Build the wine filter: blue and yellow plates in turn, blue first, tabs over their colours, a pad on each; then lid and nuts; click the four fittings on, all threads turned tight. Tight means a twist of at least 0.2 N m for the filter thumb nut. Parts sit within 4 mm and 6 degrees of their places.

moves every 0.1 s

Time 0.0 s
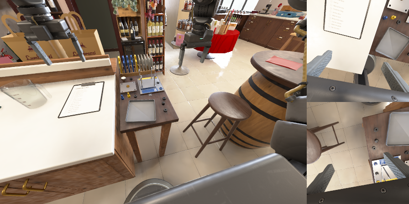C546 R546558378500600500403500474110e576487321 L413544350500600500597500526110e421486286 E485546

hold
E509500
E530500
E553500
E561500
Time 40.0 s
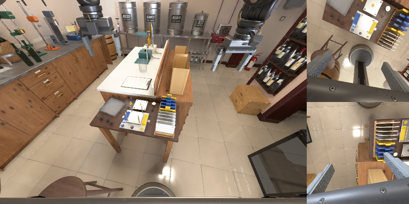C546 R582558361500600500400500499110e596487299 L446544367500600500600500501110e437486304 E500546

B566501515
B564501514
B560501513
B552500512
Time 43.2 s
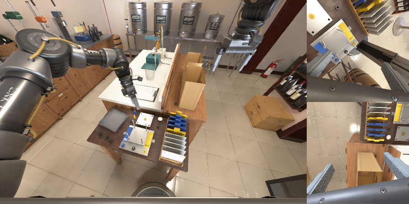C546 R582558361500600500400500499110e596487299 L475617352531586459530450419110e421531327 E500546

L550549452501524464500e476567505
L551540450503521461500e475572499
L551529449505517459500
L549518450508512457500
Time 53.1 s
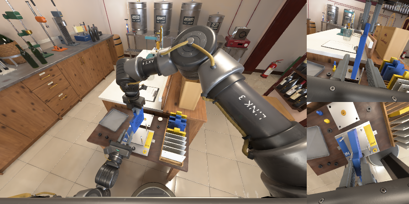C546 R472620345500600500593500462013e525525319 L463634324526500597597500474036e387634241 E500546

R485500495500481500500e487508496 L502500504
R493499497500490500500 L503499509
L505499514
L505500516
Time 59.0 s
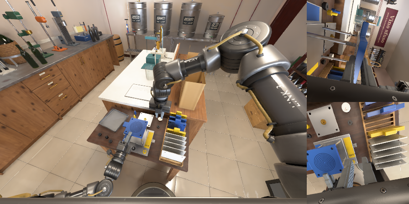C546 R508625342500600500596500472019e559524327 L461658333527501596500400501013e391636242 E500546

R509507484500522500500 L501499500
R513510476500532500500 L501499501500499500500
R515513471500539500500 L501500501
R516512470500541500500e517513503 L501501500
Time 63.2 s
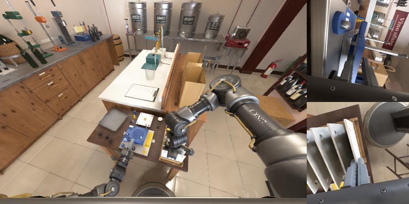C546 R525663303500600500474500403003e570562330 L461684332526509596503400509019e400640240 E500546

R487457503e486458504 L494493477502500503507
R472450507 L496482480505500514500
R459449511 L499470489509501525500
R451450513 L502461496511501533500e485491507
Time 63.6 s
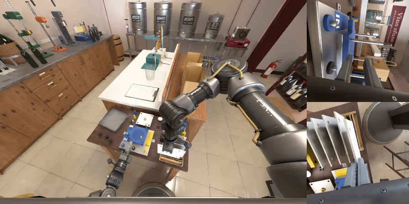C546 R516644306500600500474500403003e562545331 L460677325525508596519402503026e395638237 E500546

R451453515500499500500 L502460498511502535500
R456460520500493500500 L503459498512502536500
R461468526500486500500 L503460497512502536500
R469481536500475500500 L504460497512502535500
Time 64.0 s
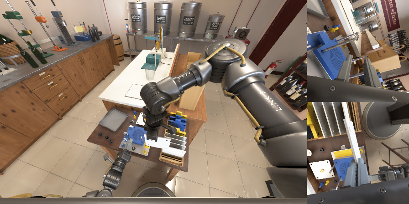C546 R498628313501600499483500401003e551532328 L461662324524505597562422489026e390635239 E500546

R474492544501466501500e482488494 L504459498512501536500e492496508
R477499546501461501500 L504460498512501536500
R477500543501460501500 L504460498512502535500
R476500537500459500500 L503461498512502534500
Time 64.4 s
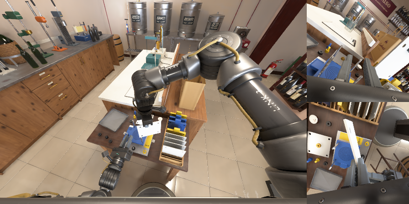C546 R488626330500600500531500405003e542529326 L462646323524503597590463478026e387634241 E500546

R475500530501459500500 L503464497511502531500
R473500522501459500500 L502473497508501524500
R472500517501459500500 L502482498506500516500
R473500515500460500500e470504489 L501492500503500508500
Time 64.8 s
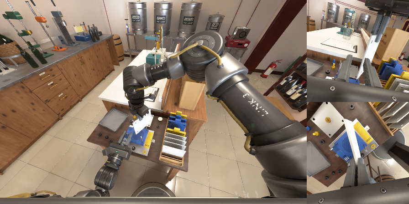C546 R477626340500600500577500436003e530528322 L463634322526500597597497474026e386633242 E500546

R475500513500463500500e474510491
R481500510500471501500e481510494 L501499502
R488500506501481500500e488508496 L502500505
R495500503501490500500 L504500509
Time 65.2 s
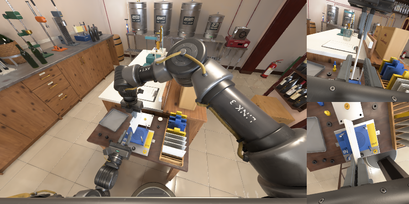C546 R470626344500600500596500471003e522532319 L463634323526500597597500474026e387633243 E500546

L505500514e504501514
L505499516e504501516
L504499517
L503500512
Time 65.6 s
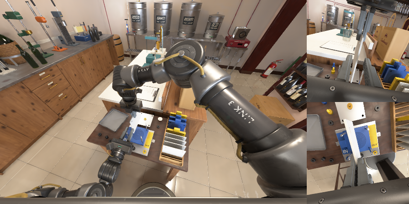C546 R469626344500600500597500474003e521532319 L465634329526500597597500474026e388633248 E500546

L502500508
hold
hold
hold
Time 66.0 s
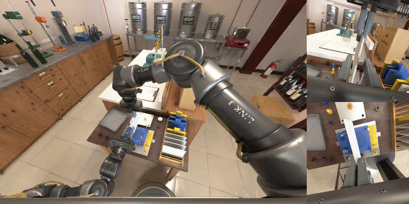C546 R469626344500600500597500474003e521532319 L465634331526500597597500474026e389634250 E500546

R500500500
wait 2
R500500498
R499499496
R498499494499500500500
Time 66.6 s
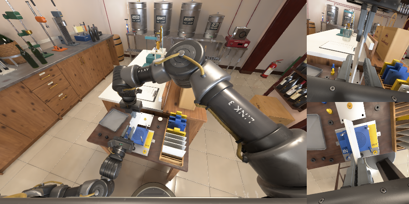C546 R469626343500600500597500474003e521532319 L465634331526500597597500474026e389634249 E500546

R498499492
R498499492
R499499494
R500499498499500501500
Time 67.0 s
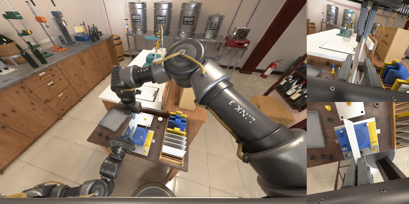C546 R468626341500600500597500474003e521532319 L465634331526500597597500474026e389634250 E500546

R500500499
hold
hold
hold
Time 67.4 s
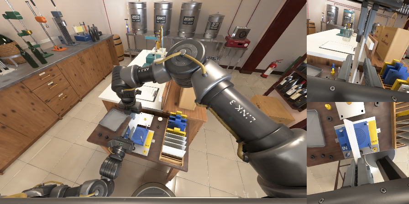C546 R468626341499600499597500474003e522532319 L465634331526500597597500474026e389634249 E500546

L500500500500500500474
hold
hold
hold
hold
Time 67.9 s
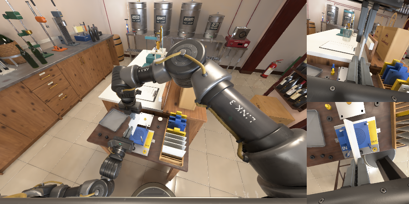C546 R468626341499600499597500474003e522532319 L465634331526500597597500474003e389634250 E500546

hold
R500500500500500500516
hold
hold
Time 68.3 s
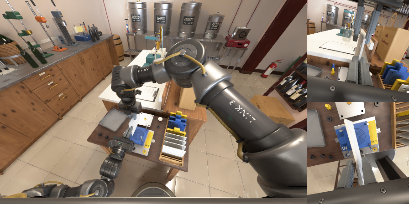C546 R468626341500600499597500474019e522532319 L465634331526500597597500474003e389634250 E500546

hold
R501495500
R500486500
R507480500 L500500500500500498500
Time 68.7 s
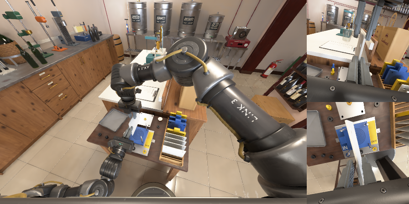C546 R468623341499600499597500474019e522530319 L465634331526500597597500474003e389634249 E500546

R519483500 L500501499499500493500
R535492501500500500515 L499503500496500486500
R546501502500500500500 L499506501493500477500
R552507503 L499507502491500470500
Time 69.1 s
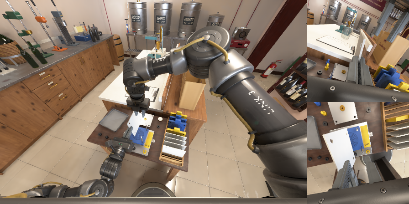C546 R482620341499600499597500474034e534526323 L465635331526500597594476475003e389634249 E500546

R554510503e548496512 L498508501491500465500e499499499
R552510502 L497508500490500463500e498499499
R548508501 L496509500490500463500e498499498
R540507501 L497509500490500464500e499500496
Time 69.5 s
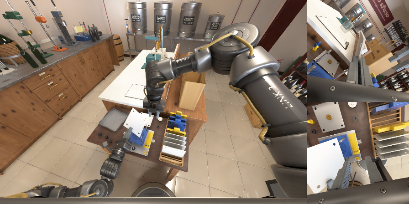C546 R501624342499600499597500474034e552525327 L464639332526500597570432481003e388633248 E500546

R529505501 L497510501491500465500e500500496
R516503501 L497512501491500467500e500501496
R506501500 L497513501492500470500e500501497
L496516501493500475500
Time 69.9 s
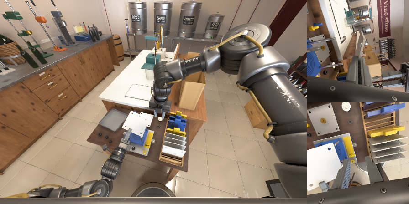C546 R507625343499600499597500474034e559525327 L463643332526500597535407491003e388633246 E500546

L496518501494500479500
L497520500495500482500
L498522500496500485500
L498523501497500487500
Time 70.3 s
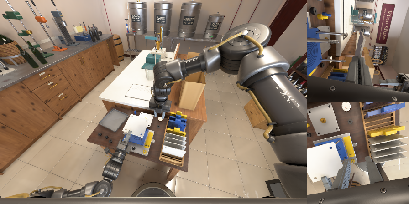C546 R507625343500600499597500474034e559525327 L461652332525500597512401496003e389634245 E500546

L497522501497500489500
L497518501497500490500
L498513500498500493500
L499507500499500496500
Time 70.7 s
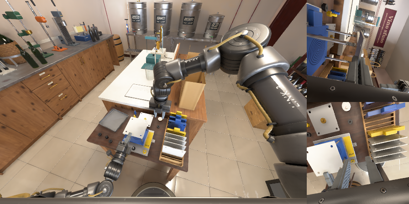C546 R507625343500600499597500474034e559525327 L461658333526500597500400500003e391635243 E500546

L500503500
hold
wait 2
R502501500500496500500
R506503500500490500500 L500500499
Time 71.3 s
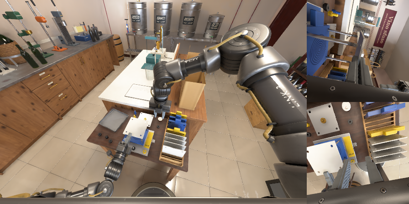C546 R508625343500600499597500476034e559525327 L461659333526500597500400500003e391635243 E500546

R512506499500480500500
R517509498500471500500 L501501499
R521511498501464500500 L501502499500501500500
R522512498501462500500 L501503499
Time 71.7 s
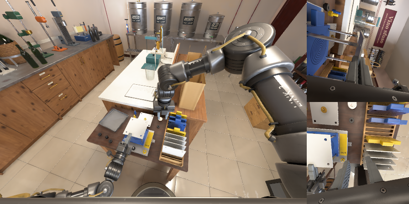C546 R513628342500600499599500511034e563525327 L461659332526500597500400500003e391636243 E500546

R522512497500460500500 L500504499
R522512498500460500500 L500505500
R522512498500460500500e518505501 L500505500498500501500
R523512498500460500500e520508501 L501504500497500501500e498498504
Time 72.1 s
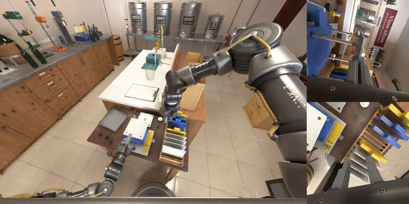C546 R522633342500600500580500560034e569525328 L461661332526500596500400500003e391636243 E500546

R522512498500460500500e523514502 L501504500495500502500
R523513498500461500500e523514501 L501505501494500502500
R522517497500466500500e524518501 L500506501
R522522497500473500500e521520501 L500506500498500500500
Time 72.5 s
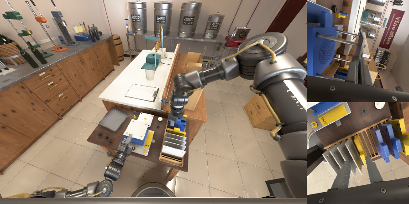C546 R531639341500600500540500592034e577531328 L461663332526508596502400507003e390635244 E500546

R520528498500484500500e518526502 L500507500
R518531499500493500500e520531501 L500507500
R514527499e517529500 L500506500
R510518499
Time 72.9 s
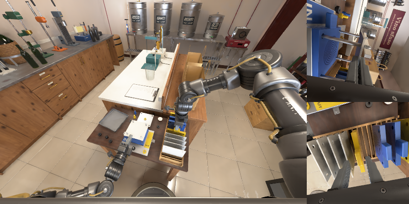C546 R538649340500600500526500597034e585542329 L461665332526508596502400508003e391635244 E500546

R504508499 L500500500
hold
hold
hold
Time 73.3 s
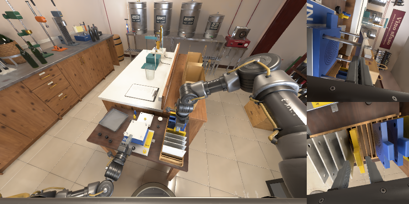C546 R539651340500600500526500597034e586543329 L461665333526508596502400508003e391635244 E500546

hold
hold
R500502500 L500502500
R500504500e504509500 L500505500
R500509500e506517500 L500511500
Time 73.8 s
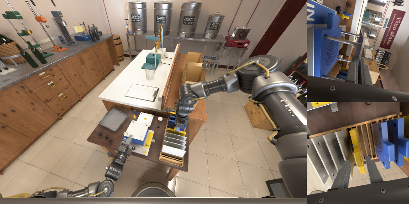C546 R539653340500600500526500597034e586545329 L461667333526508596502400507003e391636244 E500546

R501514501 L500516500
R501517500 L501522499
R500515501 L500525499499500500500
R499511500 L500524499
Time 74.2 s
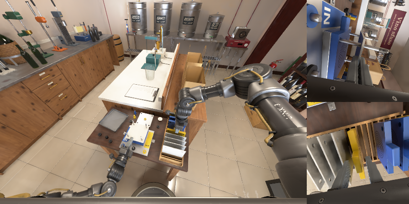C546 R539659340500600500526500597034e586552329 L461676332526508596502400508003e395637243 E500546

R500507500 L500520500
R500504500 L500514500
L500509500
hold
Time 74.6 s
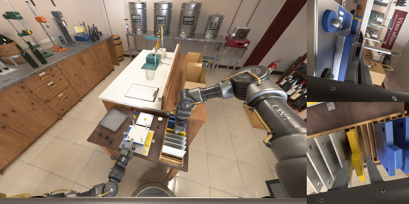C546 R539660340500600500526500597034e586553329 L461681332526508596502400508003e398639243 E500546

R500500499500499500466 L500501500500500500510
L499500500500500500508
hold
hold
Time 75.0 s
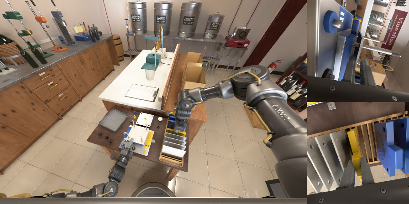C546 R539661340500600500525500597013e586553329 L461681332526508596502400508011e398639243 E500546

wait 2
R500498500 L500500499
R500491500 L499499495
R499481501 L498499490
R494466502 L495497482500500501500e492497492
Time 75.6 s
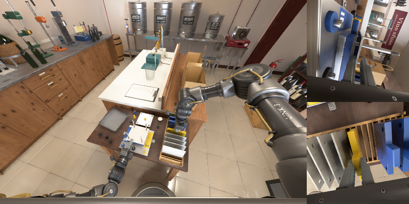C546 R539657340500600499525500597013e586551328 L460681330526509596502400508011e397639241 E500546

R487455503 L494494477501500504525e489496490
R472448507 L496483481505500514500
R459448510 L500473490509501525500
R452449513 L502464498511502532500
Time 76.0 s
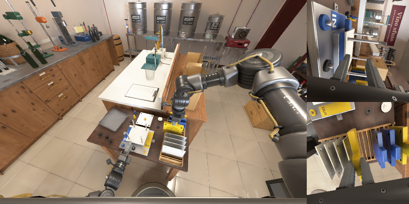C546 R530639343500600500525500597013e580538329 L459675324525508596519402503036e393637239 E500546

R451450513500502500500 L502462501511502535500
R452458511500507500500 L504462501512501535500e491495510
R453466507501514500500 L505462499512501536500e493496510
R454480503501524501500 L505461499512501536500e493496509
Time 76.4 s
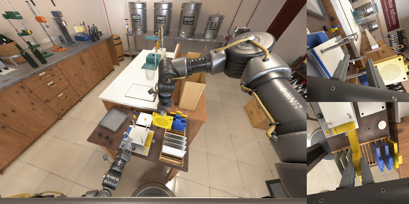C546 R511622347501600500534500594013e564529328 L461660324524505597562422489036e389635242 E500546

R455491500501533501500 L504461499512501536500e494496507
R456498498500539500500e458504497 L504461499512502536500
R457499498500541500500e456500494 L504462500512502536500
R459500497500541500500 L504464500512502534500e498499495
